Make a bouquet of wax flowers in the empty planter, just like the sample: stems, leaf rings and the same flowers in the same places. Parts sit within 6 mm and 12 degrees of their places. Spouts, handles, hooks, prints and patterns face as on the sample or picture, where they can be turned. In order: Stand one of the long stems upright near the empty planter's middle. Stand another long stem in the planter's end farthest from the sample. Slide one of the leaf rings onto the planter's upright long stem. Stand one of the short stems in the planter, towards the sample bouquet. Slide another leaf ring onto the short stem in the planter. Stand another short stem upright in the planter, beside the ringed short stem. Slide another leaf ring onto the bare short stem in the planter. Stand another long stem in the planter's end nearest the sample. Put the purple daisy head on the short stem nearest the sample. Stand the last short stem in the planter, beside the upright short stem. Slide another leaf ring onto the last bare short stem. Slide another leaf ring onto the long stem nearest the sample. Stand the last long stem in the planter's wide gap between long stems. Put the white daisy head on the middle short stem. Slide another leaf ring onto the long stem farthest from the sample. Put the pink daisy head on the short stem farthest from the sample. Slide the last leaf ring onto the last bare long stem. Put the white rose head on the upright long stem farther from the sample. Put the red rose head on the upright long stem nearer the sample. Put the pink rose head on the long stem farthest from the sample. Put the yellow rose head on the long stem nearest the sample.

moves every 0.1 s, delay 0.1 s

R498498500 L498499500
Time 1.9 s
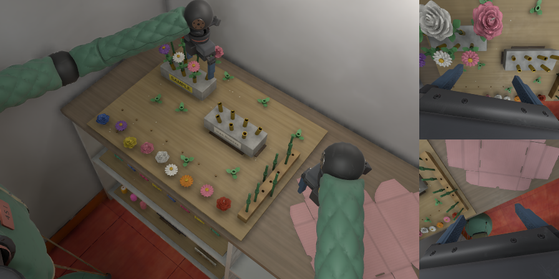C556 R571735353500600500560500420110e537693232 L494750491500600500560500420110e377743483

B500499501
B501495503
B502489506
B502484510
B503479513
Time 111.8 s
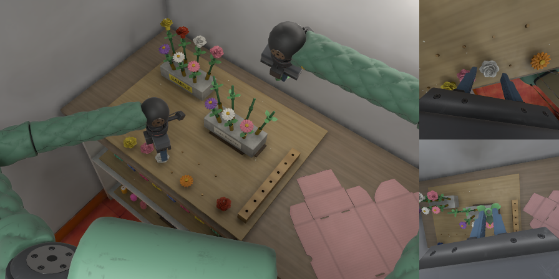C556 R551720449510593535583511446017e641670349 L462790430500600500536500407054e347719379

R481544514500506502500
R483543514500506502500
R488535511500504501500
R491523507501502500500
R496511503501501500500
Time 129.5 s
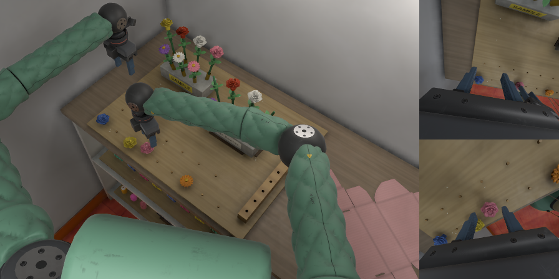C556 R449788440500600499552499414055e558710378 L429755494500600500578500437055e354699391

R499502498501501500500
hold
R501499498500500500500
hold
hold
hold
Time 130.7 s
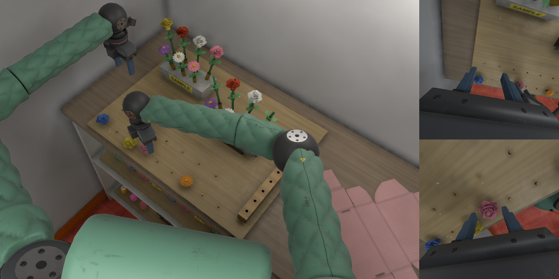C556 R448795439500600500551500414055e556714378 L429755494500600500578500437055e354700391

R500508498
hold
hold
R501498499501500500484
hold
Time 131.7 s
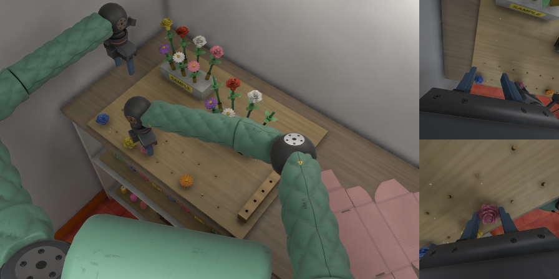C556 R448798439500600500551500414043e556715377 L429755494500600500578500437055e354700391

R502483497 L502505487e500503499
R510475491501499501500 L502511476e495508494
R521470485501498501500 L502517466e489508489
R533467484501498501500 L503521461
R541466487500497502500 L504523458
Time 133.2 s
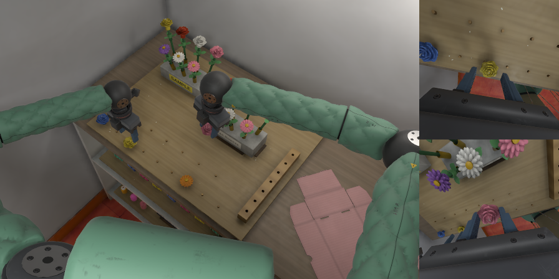C556 R507756431489599506566512426043e621692362 L433789446500600500578500437055e334705371

R550476503502495502500 L500499499
R550477504502495502500 L500499499
R552478505502495502500
R550479506502496502500
R552480510502496502500
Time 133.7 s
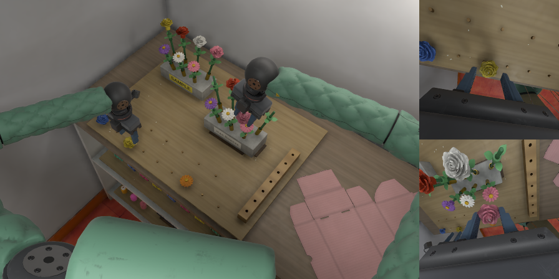C556 R534744434484598509572517432043e640687348 L432789446500600500578500437055e334705371

R551484513501496502500
R548490518501497502500
R543496522501497502500
R529505522
R515510519501499500500
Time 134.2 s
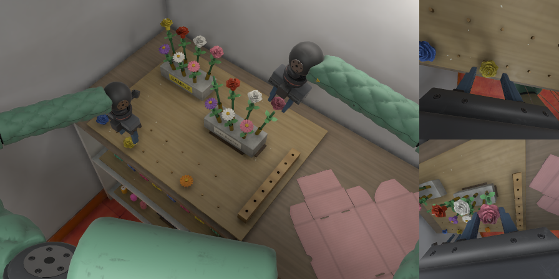C556 R557741444480598509575521437043e648687341 L432789446500600500578500437055e334705370

R504507511501499500500
hold
R500498499
hold
R501499499
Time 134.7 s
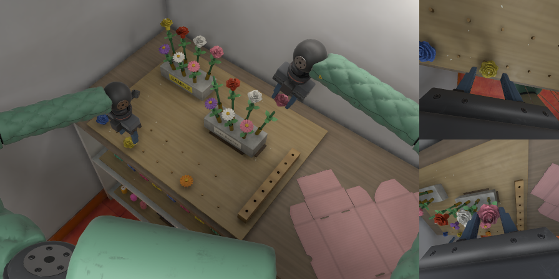C556 R558743447480598510575521438043e647688342 L432789446500600500578500437055e334705371

hold
hold
hold
hold
hold
L500502498
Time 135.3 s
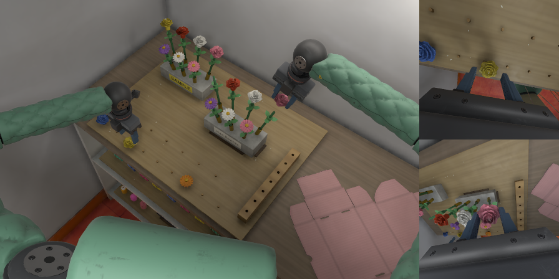C556 R558744448480598510575521438043e647688342 L432790446500600500578500437055e334705370

L499508497
L499515497
L500517498501500501500
L500515498
L500509499
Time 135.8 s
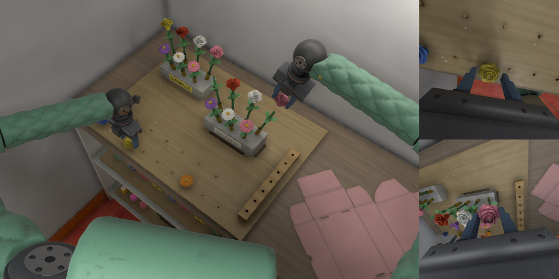C556 R558744448480598510575521438043e647688342 L432797445500600500577501437055e335707370

hold
L501499499
L501498498500500500485
hold
hold
hold
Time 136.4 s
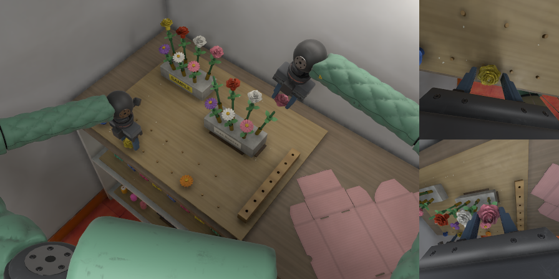C556 R558744448480598510575521438043e647688342 L432798445499600500578501437045e335708371

hold
hold
L501498499500500500495
hold
hold
L500498499
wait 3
L501490499
L503482500
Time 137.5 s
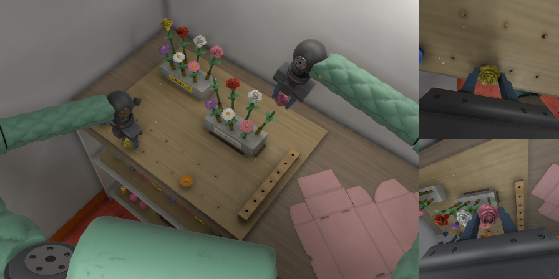C556 R558744448480598510575521438043e647688342 L432797445500600500578500437044e335708371

L511471506499500499500
L522465512
L531463518498500499500e525503526
L537464521498500498500e531503531
L539465523497500498500e534503532
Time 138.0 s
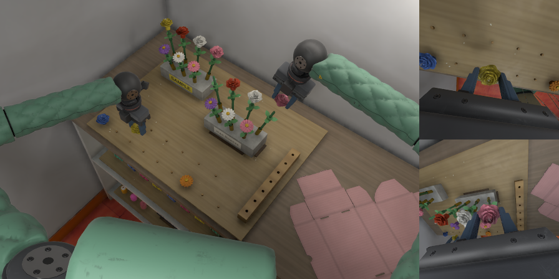C556 R558744448480598510575521438043e647688342 L442782451502600498577497437044e340707376

L539466522497500498500
L540466523497500497500
L540468523498500497500
L541468523498500498500
L541469523497500498500
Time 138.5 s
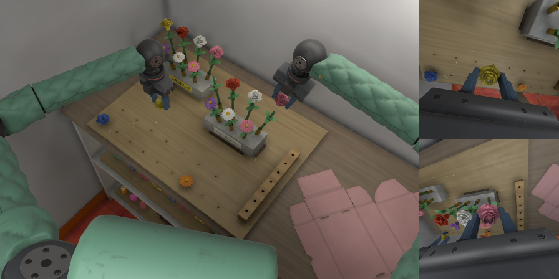C556 R558744448480598510575521438043e647688342 L466764466506599492577490437044e361707394

L542470523497500497500
L542470524497500497500e549496529
L542471524498500498500e551493528
L542472524498500498500e553494526
L543473524498500498500e556494524
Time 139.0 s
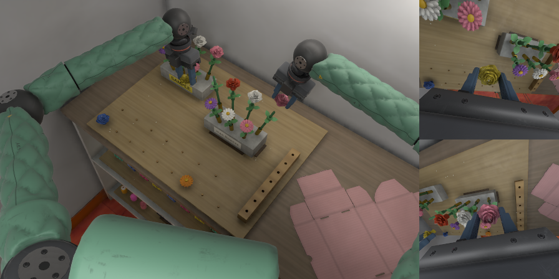C556 R558744448480598510575521438043e647688342 L488749479511598485576482438044e383704407

L541476523498500498500e556493522
L534484518
L526493513500500499500
L514497506
L504498501
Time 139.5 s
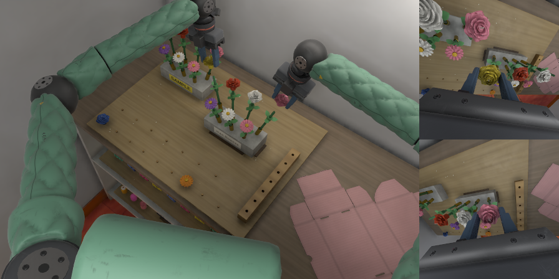C556 R558744448480598510575522438043e647688342 L504742488513598483576479438044e400701414

hold
hold
hold
L501499499
hold
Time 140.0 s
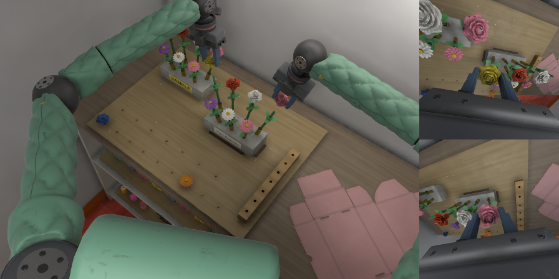C556 R558744448480598510575521438043e647688342 L504743489513598483576479438044e401701414

hold
hold
hold
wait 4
R498500495 L501500494
R495502491 L501502489
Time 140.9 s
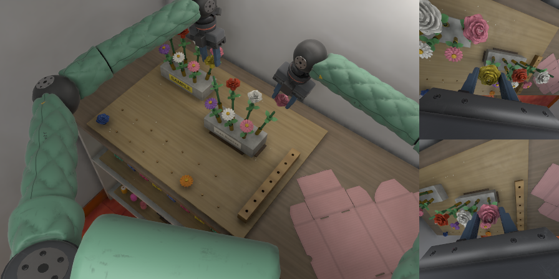C556 R558744447480598510575521438043e647688342 L504743488513598483576479438044e401701414

R492505489 L502506486
R492508489 L503510486
R494509494 L503512490499500500500
R497509498 L502510494
R496509498 L501509494
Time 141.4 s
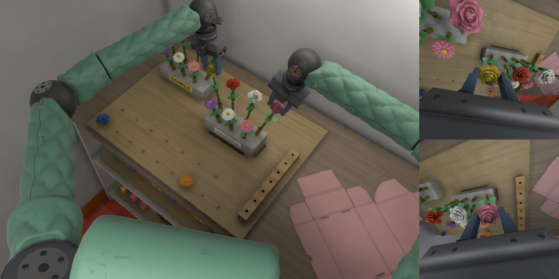C556 R554748444480598510575522438043e648690341 L505748483513598483576479439044e399704413

R494508495 L501508491
R494507494 L500507491
R496506496 L500506493
R501503500 L502503500
R506501504 L504500506
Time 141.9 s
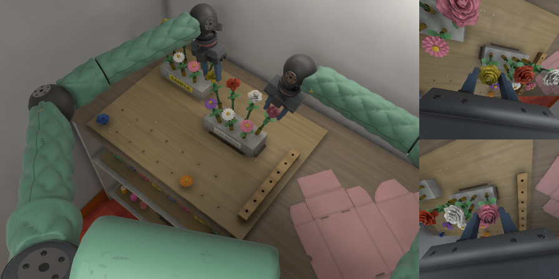C556 R552751443480598510575522438043e647692342 L505751481513598483576479439044e398707412

R507501503 L504500505
hold
R501500499
hold
R500500499500500499512 L500500499501500500512
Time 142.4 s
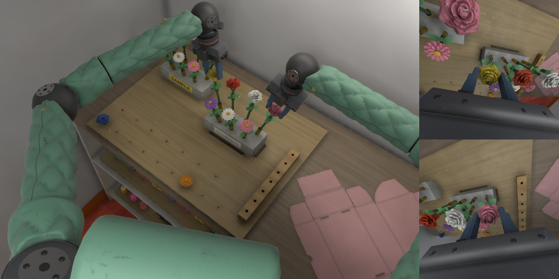C556 R554752444480598510575522438043e647692342 L506751482513598483576479439044e400707412

L500500499
L500499499500500500500
hold
R501497498 L501496498
R502491497 L500492499
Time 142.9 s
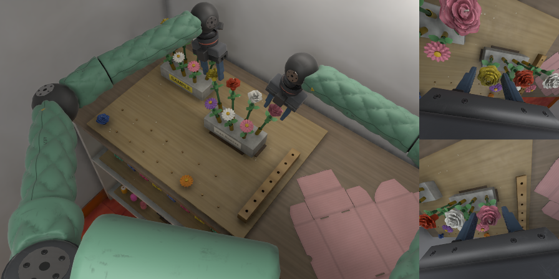C556 R554752444481598509575521438055e647692342 L506752482513598483576479439056e399707412

R503485496 L498486501
R503479493 L494479500e506490504
R501476489500500499500 L491475497501500501500
R493473480499500497500 L483473488503500502500
R484474470498500495500 L476473478504500503500
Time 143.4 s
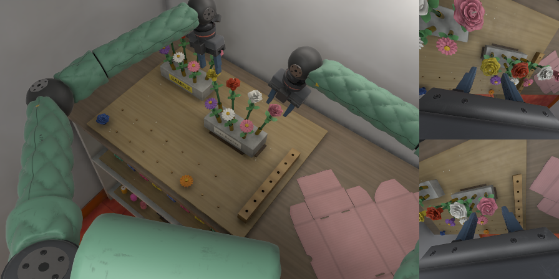C556 R554742439483598509576519438055e649686340 L502742481512598485576481438056e395702412

R478474464497500494500 L470473471505500504500
R477474462496500493500 L469475469506500505500
R477477462496500493500e489483512 L469477468506500505500
R477478462496500493500e488481513 L470478468505500505500
R478481463497500494500 L471480469505500504500e474491489
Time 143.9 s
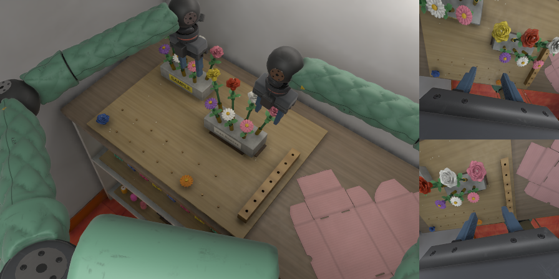C556 R543730422494600504577507437055e647678342 L487730467505600495577493437056e379697407

R480485466497500495500 L474485471504500504500e476491489
R485489475498500497500 L481488479e485494492
R491497483498500498500 L489497486501500501500
R497499493 L496499493
hold
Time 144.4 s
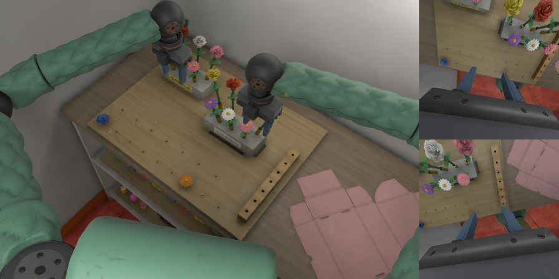C556 R534725409501600500577499437055e643671346 L476725456501600501577500437056e365693400

R501499499
hold
L500498498
hold
hold
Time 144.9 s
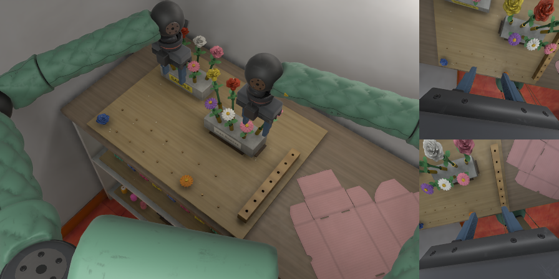C556 R534725409501600500577499437055e643671347 L476725456501600500577500437056e364693400

hold
hold
hold
hold
hold
hold
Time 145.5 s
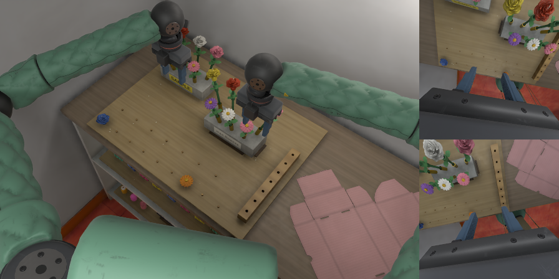C556 R534725409501600500577499437055e643671347 L476725456501600500577500437056e364693400

hold
hold
hold
hold
hold
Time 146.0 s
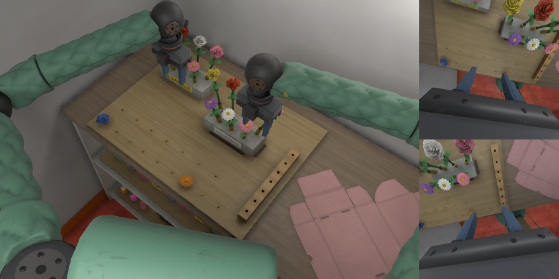C556 R534725409501600500577499437055e643671347 L476725456501600500577500437056e364693400

done
